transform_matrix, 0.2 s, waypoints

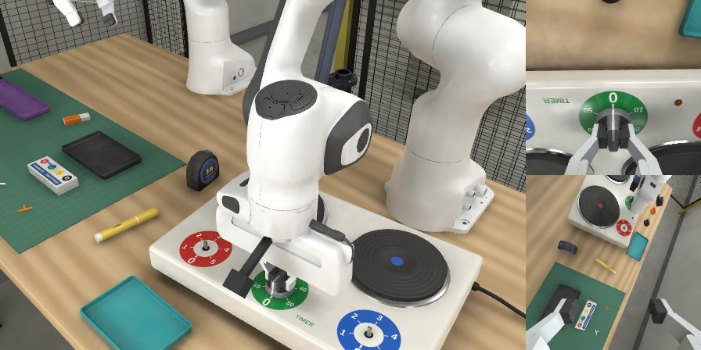R 489 -30 359, -5 56 -82, 78 54 32, 80. L 448 385 87, 0 0 -100, 25 -97 0, 12. Camera 791 767 622, -52 -63 -57, -78 63 0
right matrix: -0.625 0.779 -0.048 0.489 0.626 0.538 0.565 -0.030 0.466 0.323 -0.824 0.359; gripper: 0.080
left matrix: 0.968 0.250 0.001 0.448 0.250 -0.968 0.000 0.385 0.001 0.001 -1.000 0.087; gripper: 0.012

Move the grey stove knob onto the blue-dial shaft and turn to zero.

right matrix: -0.626 0.779 -0.048 0.489 0.626 0.538 0.565 -0.030 0.466 0.323 -0.824 0.359
left matrix: 0.968 0.249 0.002 0.448 0.249 -0.968 -0.001 0.385 0.002 0.001 -1.000 0.092; gripper: 0.000
